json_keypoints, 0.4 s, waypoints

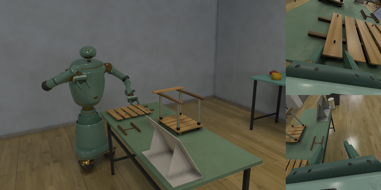R 552 -409 365, 78 -17 -60, -21 -98 1, 66. L 514 244 23, 80 -34 -50, -39 -92 0, 66. Base. Camera 2150 -1569 828, -62 73 -28, 77 64 -4
{"right": {"points": [457.8, -388.4, 436.8, 560.7, -367.0, 364.7, 542.9, -450.9, 365.4]}, "left": {"points": [418.6, 285.0, 83.0, 497.2, 204.3, 23.3, 531.1, 283.3, 23.1]}, "base": [0.0, 0.0, 0.000]}

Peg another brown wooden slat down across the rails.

{"right": {"points": [457.8, -388.4, 436.7, 560.7, -367.0, 364.6, 542.9, -450.9, 365.3]}, "left": {"points": [417.7, 284.6, 82.8, 500.0, 212.7, 23.0, 526.4, 274.2, 22.9]}, "base": [0.0, -0.3, 0.000]}
